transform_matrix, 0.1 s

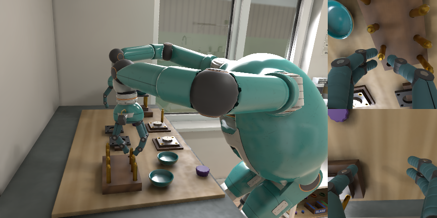R 582 -316 90, -1 0 -100, 99 10 -1, 86, tips 0 -52 146, 12 51 147, -12 51 147. L 517 173 83, -9 3 -100, 96 -27 -10, 16, tips 0 17 146, 12 -16 147, -12 -16 147. Base. Camera 527 839 407, -15 -95 -28, -99 14 5
right matrix: -0.100 0.995 -0.010 0.582 0.995 0.100 -0.002 -0.316 -0.001 -0.010 -1.000 0.090; gripper: 0.086; thumb: 0.000 -0.052 0.146; index: 0.012 0.051 0.147; middle: -0.012 0.051 0.147
left matrix: 0.276 0.957 -0.091 0.517 0.961 -0.274 0.029 0.173 0.003 -0.096 -0.995 0.083; gripper: 0.016; thumb: 0.000 0.017 0.146; index: 0.012 -0.016 0.147; middle: -0.012 -0.016 0.147
base: 0.000 0.000 0.000

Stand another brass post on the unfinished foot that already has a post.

right gripper: 0.087
left matrix: 0.276 0.957 -0.090 0.517 0.961 -0.274 0.029 0.174 0.003 -0.095 -0.995 0.080; gripper: 0.007; thumb: 0.000 0.011 0.146; index: 0.012 -0.010 0.147; middle: -0.012 -0.010 0.147
